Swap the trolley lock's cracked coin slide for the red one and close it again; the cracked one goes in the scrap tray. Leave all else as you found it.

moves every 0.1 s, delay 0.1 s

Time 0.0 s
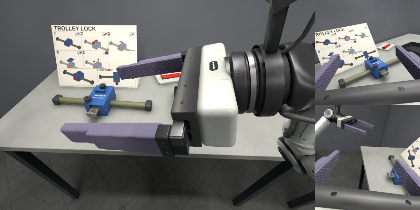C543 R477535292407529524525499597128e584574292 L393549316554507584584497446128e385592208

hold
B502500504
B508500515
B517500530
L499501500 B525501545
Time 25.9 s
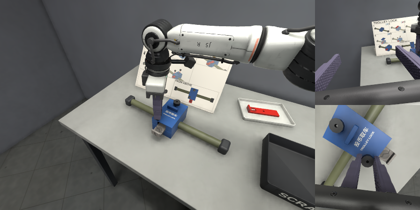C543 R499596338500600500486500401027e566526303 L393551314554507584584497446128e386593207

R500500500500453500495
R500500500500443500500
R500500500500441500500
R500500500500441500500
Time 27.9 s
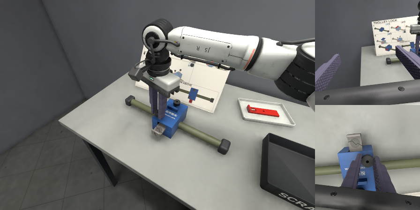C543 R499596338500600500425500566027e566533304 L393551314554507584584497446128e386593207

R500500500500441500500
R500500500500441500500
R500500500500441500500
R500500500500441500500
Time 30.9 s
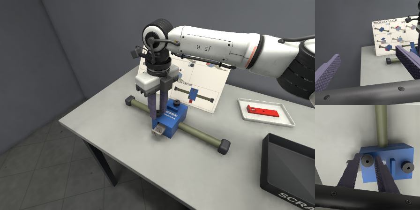C543 R499596338500600500582500558035e566531304 L393551314554507584584497446128e386593206

R500500500500534500500
hold
R500500500500502500500
R500500500500496500500
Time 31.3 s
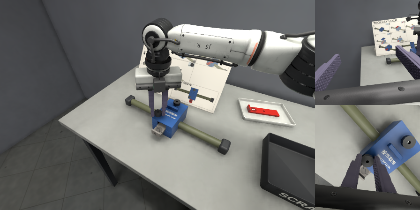C543 R499596338500600500600500509027e566529304 L393550314554507584584497446128e386593207

R500500500500475500500
R500500500500454500494
R500500500500444500500
R500500500500442500500
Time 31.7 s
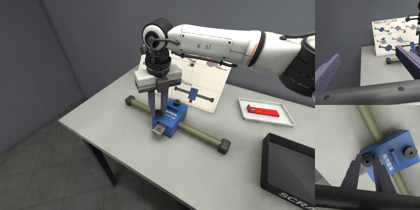C543 R499596338500600500590500543027e566530304 L393550314554507584584497446128e386593207

R500500500500441500500
R500500500500441500500
R500500500500442500500
R500500500500442500500
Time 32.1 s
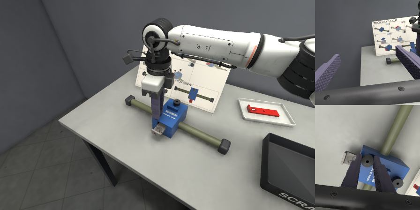C543 R499596338500600500524500597027e566531304 L393550314554507584584497446128e386593207

R500500500500442500500
R500500500500442500500
R500500501500441500500
R500500501500441500500
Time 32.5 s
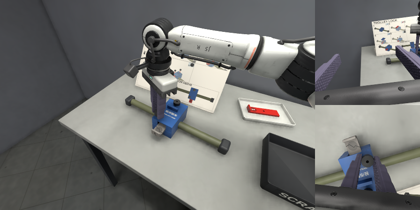C543 R499596338500600500441500581027e566532304 L393550314554507584584497446128e386593207

R500500501501442500500
R500500500501442500500
R500500500500442500500
R500500500500442500500
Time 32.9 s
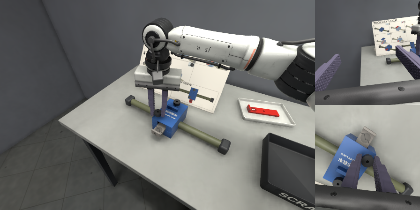C543 R499596338500600500400500506027e567533304 L393550314554507584584497446128e386593207

R500500500500441500500
R500500500500445500500
R500498500500466499500
R500494500
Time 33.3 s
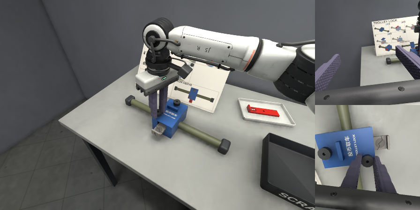C543 R499596338500600499431499428027e566534304 L393550314554507584584497446128e386593207

R500489500501498500500
R500486500
R500490500
hold
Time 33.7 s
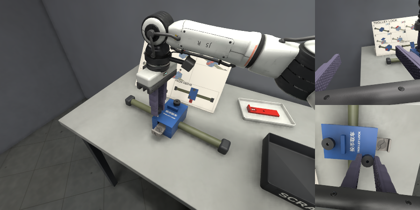C543 R500591338500600500439500421027e566532304 L393550314554507584584497446128e386593207

hold
hold
R496496501500509500500
R492493503500519500500
